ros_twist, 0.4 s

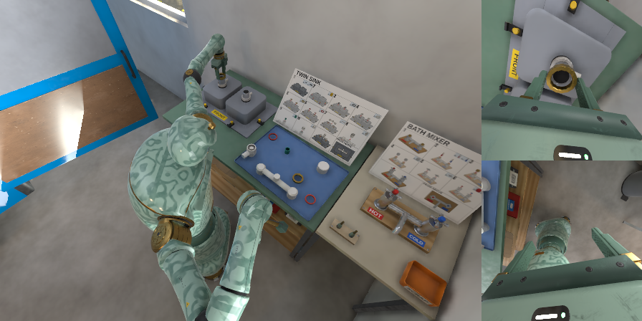R 365 -189 292, 0 0 -100, 0 -100 0, 110. L 102 810 181, 1 0 -100, 42 91 0, 56. Base. Camera 367 -426 1067, -8 56 -83, 100 10 -3

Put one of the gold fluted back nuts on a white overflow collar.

right_twist: {linear: {x: 0.000, y: 0.000, z: 0.000}, angular: {x: 0.00, y: 0.00, z: 0.00}}
right_gripper: {position: 0.110}
left_twist: {linear: {x: 0.000, y: -0.001, z: -0.029}, angular: {x: 0.00, y: 0.00, z: 0.00}}
left_gripper: {position: 0.047}
cmd_vel: {linear: {x: 0.000, y: 0.000}, angular: {z: 0.000}}
